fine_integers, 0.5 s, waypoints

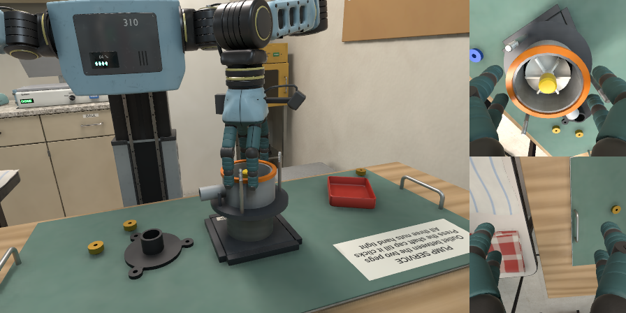R 471 -234 243, 0 0 -100, 0 100 0, 112, tips 19 -66 131, 19 66 131, -19 66 131, -19 -66 131. L 500 242 137, 0 1 -100, 91 -41 0, 96, tips 19 56 131, 19 -57 131, -19 -57 131, -19 56 131. Base. Camera 966 146 322, -93 15 -33, 17 98 -4
47088,-23394,24276,1,-31394,16,11170,1857,-6586,13115,1857,6570,13121,-1857,6570,13121,-1857,-6570,13121,50025,24230,13684,-26308,-17076,-25,9649,1899,5614,13093,1857,-5655,13137,-1857,-5664,13132,-1857,5647,13115,0,0,0

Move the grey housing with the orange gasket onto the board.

47049,-23388,24278,2,-31396,29,11170,1857,-6583,13116,1857,6567,13122,-1857,6567,13122,-1857,-6567,13122,50030,24215,11924,-26326,-17064,-63,8318,1897,4762,13093,1857,-5014,13139,-1857,-5023,13133,-1857,4851,13115,-24,2,3
